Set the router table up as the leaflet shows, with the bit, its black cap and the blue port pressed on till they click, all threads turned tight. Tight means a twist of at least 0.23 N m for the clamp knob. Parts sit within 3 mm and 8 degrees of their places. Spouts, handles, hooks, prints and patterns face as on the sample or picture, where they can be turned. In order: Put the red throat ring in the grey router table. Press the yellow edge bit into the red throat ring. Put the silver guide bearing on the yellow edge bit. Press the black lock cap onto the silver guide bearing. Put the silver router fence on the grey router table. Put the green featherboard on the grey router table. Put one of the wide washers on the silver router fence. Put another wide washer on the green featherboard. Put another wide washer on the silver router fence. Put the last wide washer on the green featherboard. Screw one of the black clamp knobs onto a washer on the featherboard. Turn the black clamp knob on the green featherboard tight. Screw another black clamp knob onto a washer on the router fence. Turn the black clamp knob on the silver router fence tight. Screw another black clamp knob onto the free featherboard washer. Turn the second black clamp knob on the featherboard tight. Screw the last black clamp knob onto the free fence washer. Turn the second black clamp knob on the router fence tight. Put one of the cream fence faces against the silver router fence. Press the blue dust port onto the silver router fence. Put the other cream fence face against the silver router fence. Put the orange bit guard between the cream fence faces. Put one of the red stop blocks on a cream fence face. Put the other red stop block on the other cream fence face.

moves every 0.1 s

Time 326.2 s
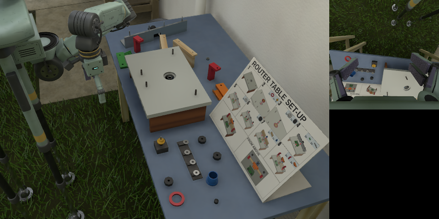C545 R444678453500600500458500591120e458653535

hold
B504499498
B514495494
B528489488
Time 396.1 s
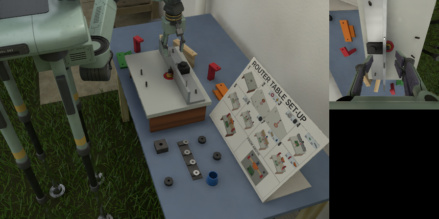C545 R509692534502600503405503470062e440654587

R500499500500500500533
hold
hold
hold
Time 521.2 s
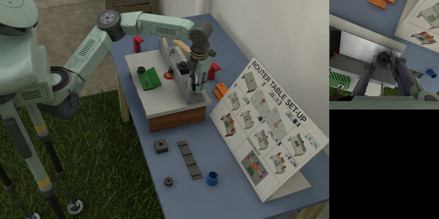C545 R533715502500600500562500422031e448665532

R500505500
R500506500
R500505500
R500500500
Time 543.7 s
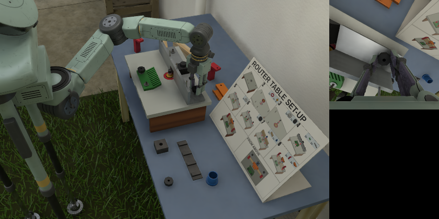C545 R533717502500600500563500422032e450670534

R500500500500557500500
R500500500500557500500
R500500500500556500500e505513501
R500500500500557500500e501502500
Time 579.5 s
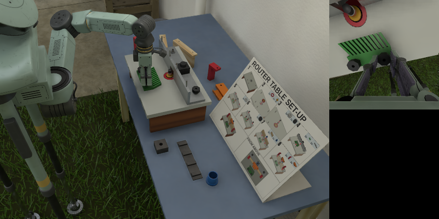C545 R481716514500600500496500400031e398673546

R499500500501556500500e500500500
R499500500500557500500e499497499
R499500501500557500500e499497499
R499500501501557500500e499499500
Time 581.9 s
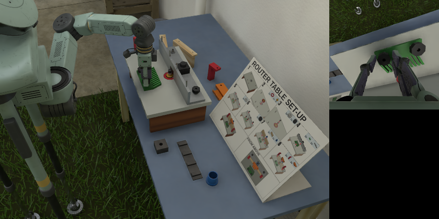C545 R481716514500600500488500599041e400677547

R500500500500443500500
R499500500500444500500e490474491
R500500500500444500500
R500500500500443499500e494483493
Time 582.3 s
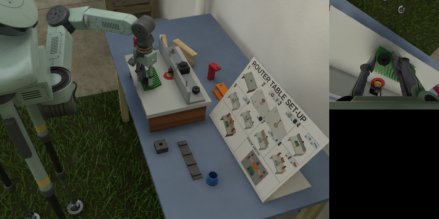C545 R481716514500600501419499559041e396666544

R500500500500443499500e496492497
R500500500500443500500e499497499
R500500500500443500500e500496498
R500500500500445500500e500502501
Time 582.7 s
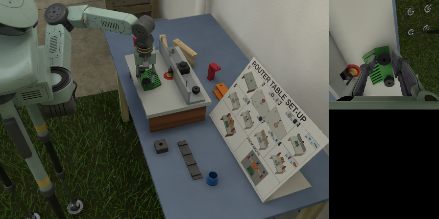C545 R481717514500600501402500480041e396664542

R500500500500444500500e500501501
R500500500500443500500e500501501
R500500500500444500500e500502501
R500500500500444500500e499500500
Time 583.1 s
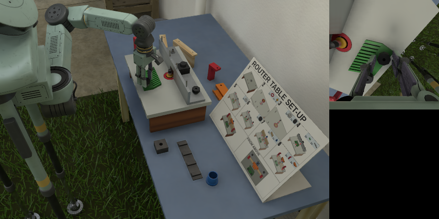C545 R481717514499600500449500414041e396664543

R500500500500443500500e500502501
R500500500500444500500e499500500
R500500500500444500500e500501500
R500500500500443500500e499496498
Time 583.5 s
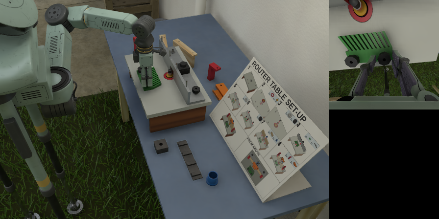C545 R481717514499600500528500404041e396664543

R500500500500444500500e499498499
R500500500500443500500e500502501
R500500500500443500500e499500500
R500500500500443500500e500501500
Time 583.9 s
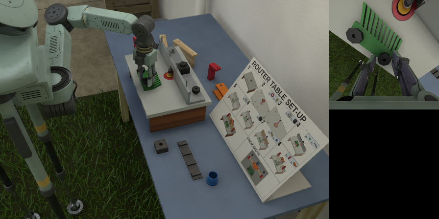C545 R481717514500600499585500447041e395664543

R500500500500443500500e499500500
R500500500500443500500e500502501
R500500500500446500500e500500500
R500500500500460500500e502505502
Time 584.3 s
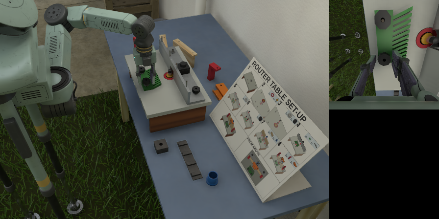C545 R481717514500600500597500526041e395664543

R500500500500477500500
R500500500500490500500
hold
hold
R500500500500500500486
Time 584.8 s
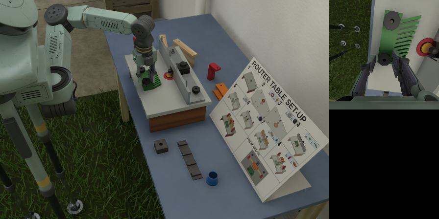C545 R481717514500600500589500546041e395665543

hold
hold
hold
hold
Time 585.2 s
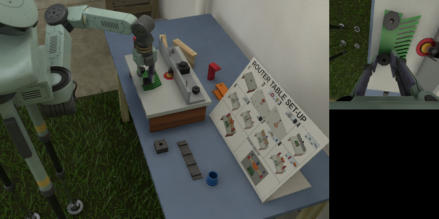C545 R481716514501600500589500546032e395665543

hold
R500500500500504500494
R500500500500523500500e505513505
R500500500500544500500
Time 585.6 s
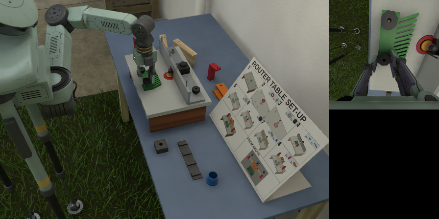C545 R481717514500600500594500534032e396667544

R500500500500555500500
R499500500500555500500e504512504
R499500500500557500500e503507502
R499500500500556501500e501499500
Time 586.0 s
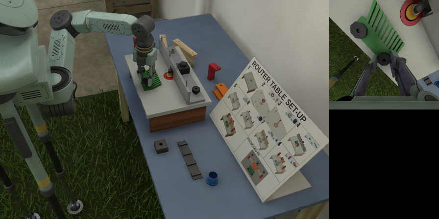C545 R481717514500600500589499454031e398673546

R499500500500556501500e501499500
R499500500500557500500e499497499
R499500500500556500500e501501500
R499500500501556500500e500500500
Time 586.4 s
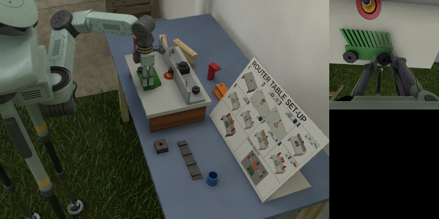C545 R481717514500600499526499403031e398673546

R499500500501556500500e499497499
R499500500500556500500e499497499
R499500500501556500500e499497499
R499500501501556500500e500501500
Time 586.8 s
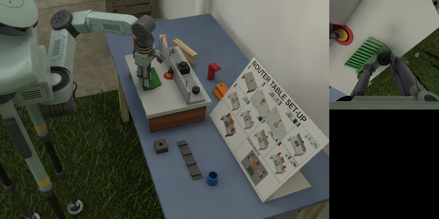C545 R481717514500600500447500415031e398673546

R499500501500557500500e500501500
R499500501500557500500e500503501
R499500501501556500500e498496499
R499500501501556500500e499500500
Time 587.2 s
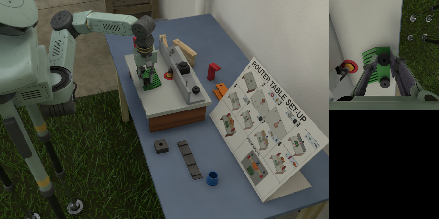C545 R481717514500600500401500483031e398673546

R499500501500556500500e498498499
R499500501500556500500e500504501
R499500501500555500500e499500500
R500500501500556500500e499499500
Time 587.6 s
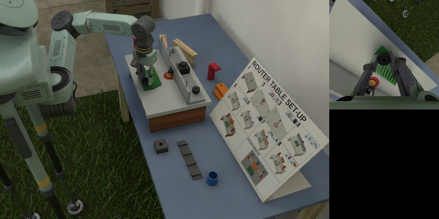C545 R481717514500600500420500560031e398674546

R500500501500557500500e498496499
R500500501500556500500
R500500501500556500500e505517505
R500500500500554500500
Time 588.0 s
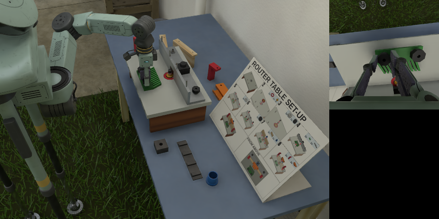C545 R481717514500600500491500600031e399677547

R500500500500539500500
R500500500500523500510
R500500500500510500500
hold
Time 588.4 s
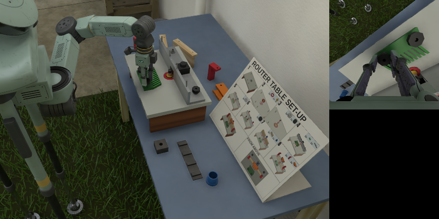C545 R481717514500600500530500595035e401681548

hold
R500500500500496500500
R500500500500477500500
R500500500500456500500e492480495
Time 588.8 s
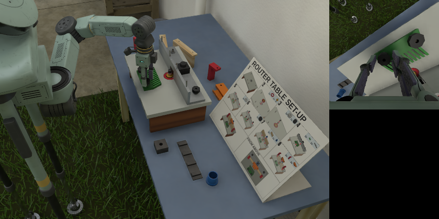C545 R481717514500600500518500598042e401680548

R499500500500445500500
R500500500500444500500
R500500500500443500500
R500500500500444499500e491474490
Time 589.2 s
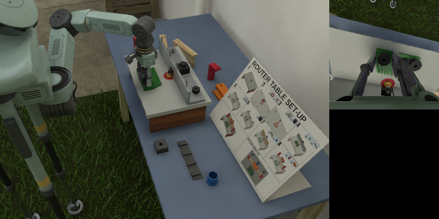C545 R481717514500600500441500581042e397670545

R500500500500443499500e492476490
R500500501500443500500e497490496
R500500500500443500500e500501501
R500500500500444500500e500500500
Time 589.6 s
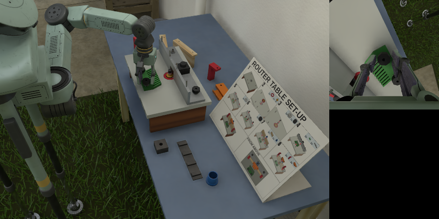C545 R481717514500600501401500510042e396664543

R500500500500444500500e500502501
R500500500500444500500e501500500
R500500500500443500500e500502501
R500500500500444500500e500502501
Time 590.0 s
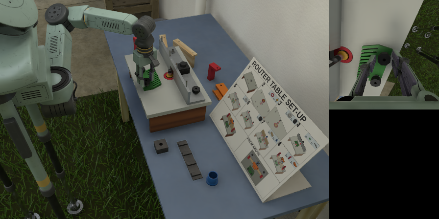C545 R481717514499600500425500434042e396664543

R500500500500443500500e499500500
R500500500500443500500e498499500
R500500500500444500500e498497499
R500500500500445500500e500502501
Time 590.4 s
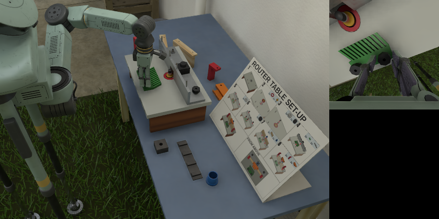C545 R481717514499600500489500401042e396664543

R500500500500444500500e499500500
R500500500500444500500e500500500
R500500500500444500500e500502501
R500500500500445500500e500500500
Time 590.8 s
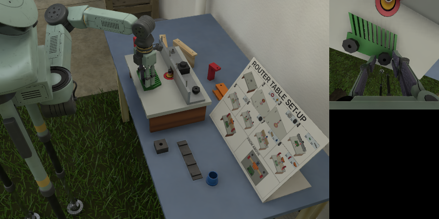C545 R481717514500600499572500431042e396665543

R500500500500443500500e500503501
R500500500500443500500e500501500
R500500500500444500500e500501500
R500500500500446500500e499494497
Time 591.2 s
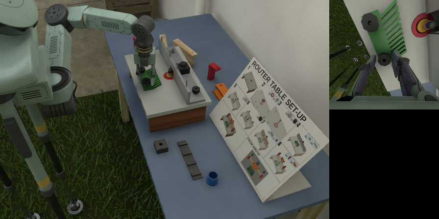C545 R481717514500600500600500497042e395665543

R500500500500461500500e500498499
R500500500500477500500e502506503
R500500500500490500500
hold
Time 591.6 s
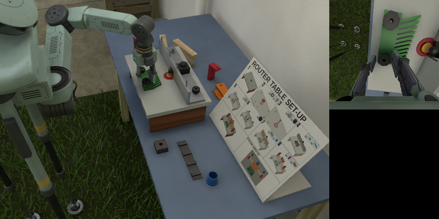C545 R481717514500600500589500546042e395666543

hold
R500500500500501500486
R500500500
hold
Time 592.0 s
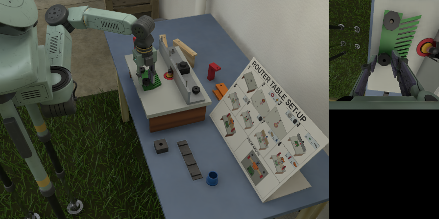C545 R481717514500600500589500546034e395665543

hold
hold
hold
R500500500500504500493
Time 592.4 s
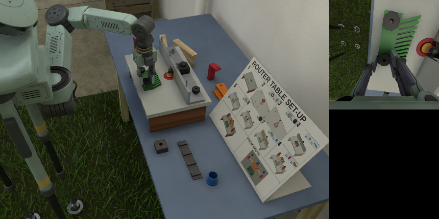C545 R481717514500600500589500545032e396665543

R500500499500523500504
R500500499500543500500e507522508
R500500499500555500500
R499500500500556500500e504513504
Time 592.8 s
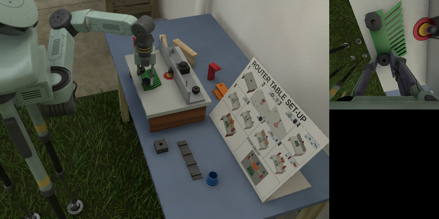C545 R481717514500600500600500495032e398673546

R499500500500557500500e501503501
R499500499500557501500e500496499
R499500499500558501500e502500500
R499500500500557500500e500501500
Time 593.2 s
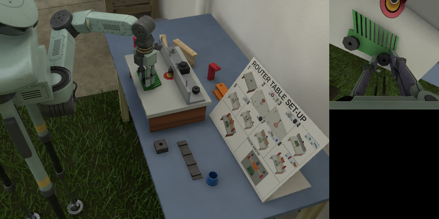C545 R481717514500600500564500423032e398673546

R499500500500558501500e499496499
R498500500500557501500e500497499
R498500500500556500500e500501500
R498500500500557500500e501504501
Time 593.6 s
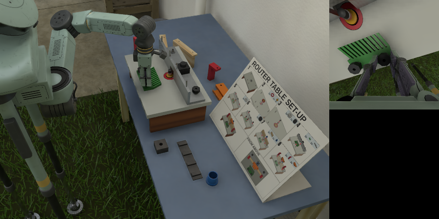C545 R481717514500600500486500401032e398673546

R498500500501557500500e500500500
R498500501501558500500e500501500
R499500501501557500500e498495498
R499500501501557500500e500500500
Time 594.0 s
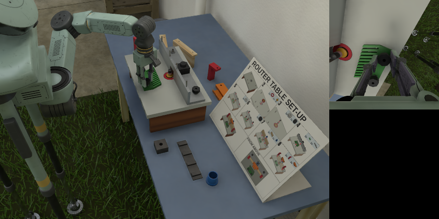C545 R481717514500600500418500443032e398673546

R499500501501558500500e499497499
R499500501500558500500e500503501
R499500501500556500500e499501500
R499500501500557500500e499500500
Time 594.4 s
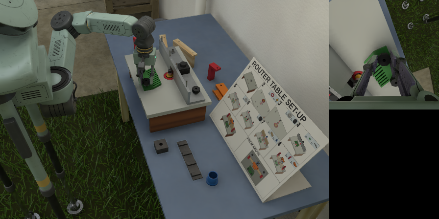C545 R481717514500600500403500523032e398674546

R499500501500556500500e498497499
R500500501500555500500e499500500
R500500501500556500500e499500500
R500500501500557500500
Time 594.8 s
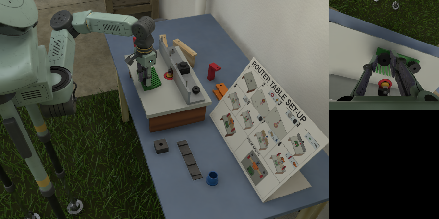C545 R481717514500600500451500587032e398673546

R500500501500557500500e505517505
R500500501500554500500
R500500500500539500500
R500500500500523500510
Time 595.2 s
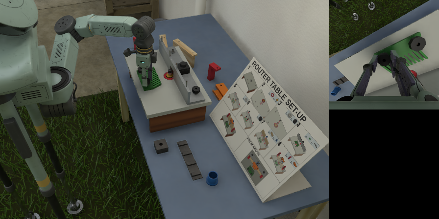C545 R481717514500600500517500598032e401680548

R500500500500510500509
hold
hold
R500500500500496500500
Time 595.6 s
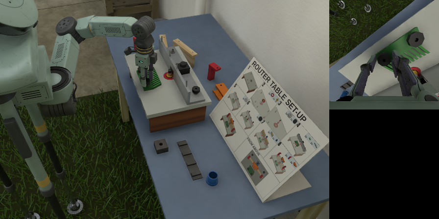C545 R481717514500600500530500595041e401682548

R500500500500477500500
R500500500500456499500
R500500500500446499500e490477494
R500500500500443500500
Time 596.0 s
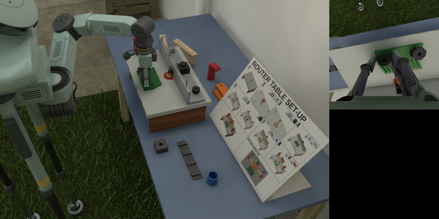C545 R481717514500600500488500599041e399675547

R500500500500444500500
R500500500499443500500e492474490
R500499500500443500500e493477491
R500499500500444500500e497490496
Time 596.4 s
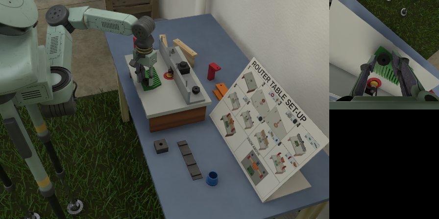C545 R481717514500600500419500558041e396665543

R500500500500444499500e499501500
R500501500500444500500e498501501
R500500500500444500500e501502501
R500500500500445500500e499497499
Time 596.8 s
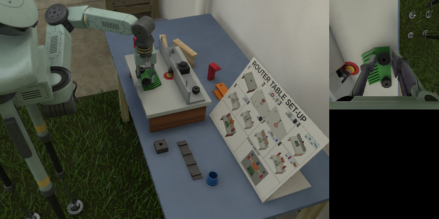C545 R481717514500600500405500470041e396665543

R500500500500443500500e499500500
R500500500500443500500e498499500
R500500500500443500500e500500500
R500500500500444500500e500502501
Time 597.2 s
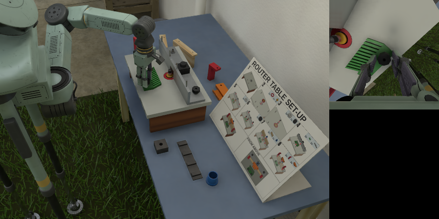C545 R481717514500600500458500409041e396664543

R500500500500443500500e500500500
R500500500500443500500e500503501
R500500500500444500500e500501500
R500500500500445500500e500502501
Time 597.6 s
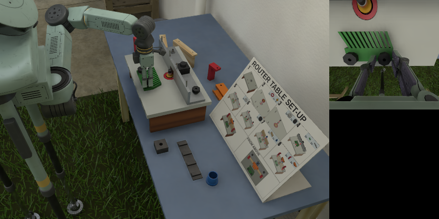C545 R481717514500600500538500408041e396665543

R500500500500443500500e499496499
R500500500500444500500e499498499
R500500500500444500500e500501500
R500500500500445500500e500500500
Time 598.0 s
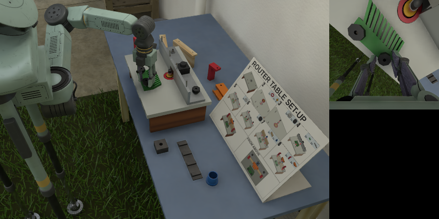C545 R481717514500600500594500466041e395665543

R500500500500443500500e500502501
R500500500500446500500e499497499
R500500500500460500500
R500500500500477500500
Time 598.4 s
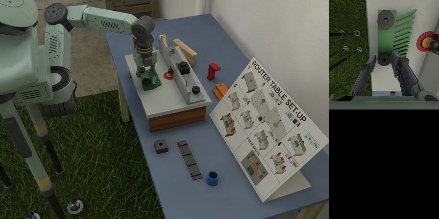C545 R481717514500600500594500533041e395663542

R500500500500490500500
hold
hold
R500500500500500500487
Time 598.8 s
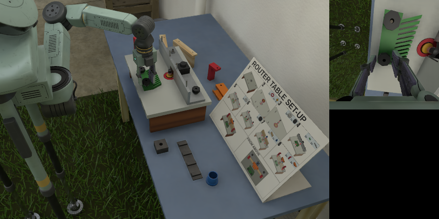C545 R481717514500600500589500546041e395661541

hold
hold
hold
hold
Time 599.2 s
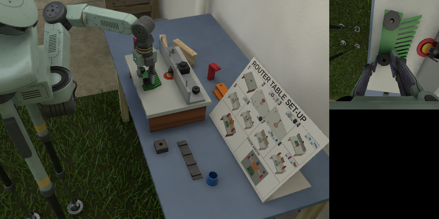C545 R481717514500600500589500546032e395661541

hold
R500500500500504500493
R500500500500524500504
R500500500500544500500
